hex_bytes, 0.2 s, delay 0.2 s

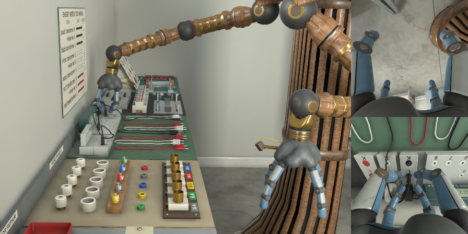R -338 495 2032, -14 99 -1, -68 -10 -73, 39, tips 0 -29 179, 29 0 179, 0 30 179, -31 0 179. L 363 525 1113, 0 100 0, -47 0 88, 195, tips 0 110 179, 110 0 179, 0 -110 179, -110 0 179. Base. Camera 576, 1 25 97, 100 -3 0

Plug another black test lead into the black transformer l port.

8C36796EE87B88781FF5A80073C8749178008AE80091E8AD6DD7FF8B2800800800800800800000800800800800800800800800800800800800800800800
